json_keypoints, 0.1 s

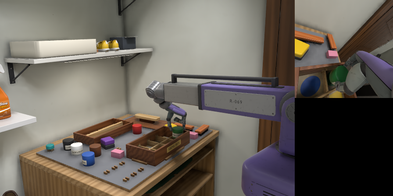R 656 -118 95, -1 -1 -100, -54 -84 1, 24, tips 15 15 122, 15 76 123, 7 33 70, -8 28 64, -17 31 56. Base. Camera -205 810 535, 74 -63 -22, -66 -75 -3
{"arm": {"points": [656.5, -117.4, 215.1, 667.5, -99.5, 95.0, 643.8, -136.7, 95.3], "thumb": [15.2, 15.3, 122.1], "index": [15.3, 76.0, 122.9], "middle": [6.6, 32.6, 70.2], "ring": [-8.1, 28.2, 64.3], "little": [-17.1, 31.2, 56.2]}, "base": [0.0, 0.0, 0.000]}

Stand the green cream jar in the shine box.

{"arm": {"points": [656.4, -118.1, 201.2, 663.8, -105.8, 81.2, 648.2, -130.3, 81.2], "thumb": [16.4, 30.2, 119.1], "index": [16.7, 61.3, 121.1], "middle": [6.5, 32.4, 70.5], "ring": [-8.3, 28.2, 63.3], "little": [-16.6, 31.2, 57.0]}, "base": [0.2, 0.2, 0.000]}
